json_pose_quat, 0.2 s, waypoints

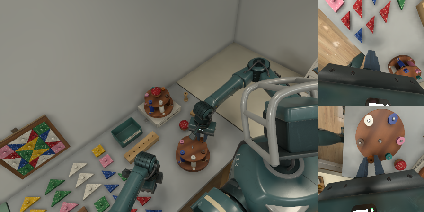R 367 -50 127, 0 0 -100, 87 50 0, 18. L 330 262 160, 0 1 -100, 63 -78 -1, 0. Base. Camera -31 387 1089, 55 -33 -77, -63 -77 -12
{"right": {"position": [0.367, -0.050, 0.127], "rotation": [0.000, -0.500, -0.866, 0.001], "gripper": 0.018}, "left": {"position": [0.330, 0.262, 0.160], "rotation": [0.005, -0.943, -0.333, -0.001], "gripper": 0.000}, "base": [0.000, 0.000, 0.000]}

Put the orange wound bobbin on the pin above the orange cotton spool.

{"right": {"position": [0.367, -0.054, 0.119], "gripper": 0.014}, "left": {"position": [0.330, 0.262, 0.161]}}
